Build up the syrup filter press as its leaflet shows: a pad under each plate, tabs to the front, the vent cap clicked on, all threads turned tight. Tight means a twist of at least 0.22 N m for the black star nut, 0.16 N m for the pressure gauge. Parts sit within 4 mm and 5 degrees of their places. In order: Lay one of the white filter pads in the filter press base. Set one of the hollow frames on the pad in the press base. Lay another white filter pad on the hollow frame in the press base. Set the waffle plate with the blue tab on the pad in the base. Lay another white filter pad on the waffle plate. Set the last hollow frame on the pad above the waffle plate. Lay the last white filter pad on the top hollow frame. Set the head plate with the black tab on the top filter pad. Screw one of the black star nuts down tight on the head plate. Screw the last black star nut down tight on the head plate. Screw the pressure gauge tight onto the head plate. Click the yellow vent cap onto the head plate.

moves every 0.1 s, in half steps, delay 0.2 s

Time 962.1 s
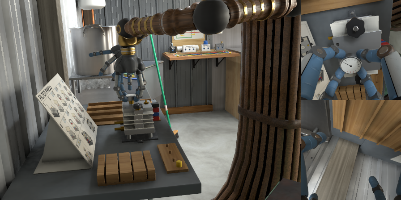C515 R439572670436577500474478406149t500415679i646500657m500585679r354500657e525510766 L476580572500600500578500563043t500531677i531500677m499468677r468500677e548501496

L501496499500592500500e496492504
L501496499501592501500i478501489m503523489r524497489
L501496499500590503500e497494503
L501496499499592501500
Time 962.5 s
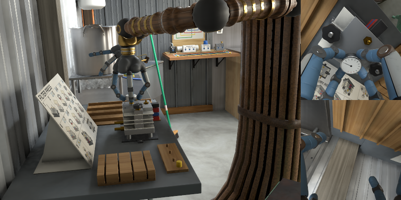C515 R439572670436577500474478406149t500415679i646500657m500585679r354500657e525511766 L476580572500600500600500497043t500531677i530499677m498469677r468502677e547499496

L503498500500496500500i478510489m511523489r523488489e497504506
Li478518488m517522489r520482489e499504501
Lr520483490
hold
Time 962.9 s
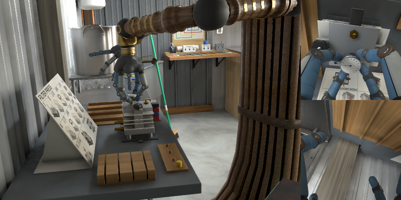C515 R439572670436577500474478406149t500415679i646500657m500585679r354500657e525510766 L476580571500600500591500458042t500531677i531492677m493470677r471508677e548499496

Li474514487m509522488r518486490
hold
L506500506500510500500i474516487m510522488r518485490
L506500506500522500500
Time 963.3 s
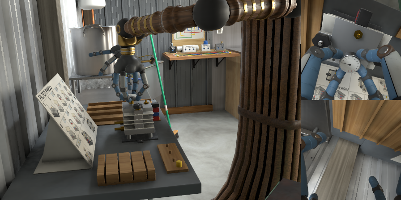C515 R439572670436577500474478406149t500415679i646500657m500585679r354500657e525511766 L475580571500600500594500467042t500531678i534496678m498469677r472504677e548499495

L507498504500528500500i474518486m512522488r518484489
L503498500500500500500t500483492m514521489r518491490
hold
Lt500483492m515519489r517492491
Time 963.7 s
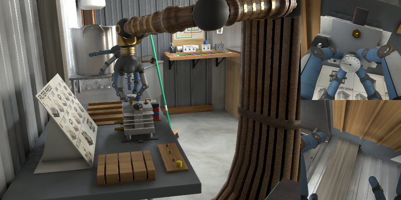C515 R439572671436577500474478406149t500415679i646500657m500585679r354500657e525511766 L475580571500600500590500456042t500532678i533494678m495470677r471498677e547499496

Lm514518490r514501494
Li474516486r513503494
Lt500483492i474513487m511517491r512503495
L507500498500498500500t500491496i488504495m501508496r506501497
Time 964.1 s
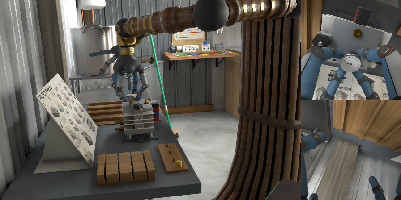C515 R439572671436577500474478406149t500415679i646500657m500585679r354500657e525511766 L475580571500600500593500462043t500533678i533497678m498471677r473491675e547499496

L507500498500488500500t500499500i500499500m496500501r500499500
L507500498501488501500t500501500i501500500m496499501r499499500
L507500498501494501500t500501500i502500500m496498500r499500500
L504500499500498500500t500502499m496498499r499501499
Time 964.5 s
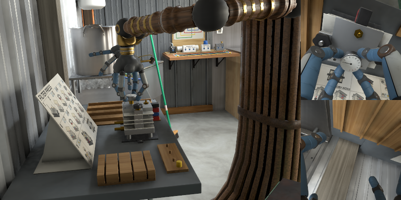C515 R439572671436577500474478406149t500415679i646500657m500585679r354500657e525511766 L475580571500600500594500466044t500534679i534497678m504471677r473491676e547499496

Lt500503500i503500500m496498499r497502500
Lt500506500i506501500m497491500r489505501
Li506502500m499491501r487508502
Lm501492501r490507502
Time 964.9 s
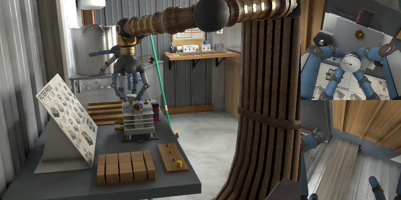C515 R439572670436577500474478406149t500415679i646500657m500585679r354500657e525511766 L475580571500600500595500469050t500537678i536497678m500468677r470490676e548500496

Li502502500m501496501
L504494499r499502501
L504474499e496484504
L506452491t500497501i498500501m500502501r501501501e500470497
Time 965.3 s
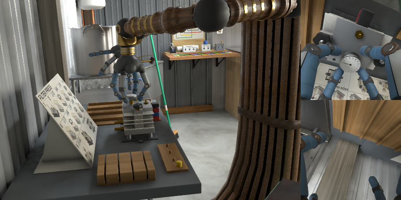C515 R439572670436577500474478406149t500415679i646500657m500585679r354500657e525511766 L475580571500600500595500469063t500542679i542499678m499459678r458498678e548500496

L518444467t500491500i492500500m500508500r507501500e517470477
L532450439t500488500i488500500m500511500r511501500e538476453
L541468415501502501500t500487500i487500500m500512500r512500500e553482440
L550490403t500495500i493500500m500510500r511500500e566498433
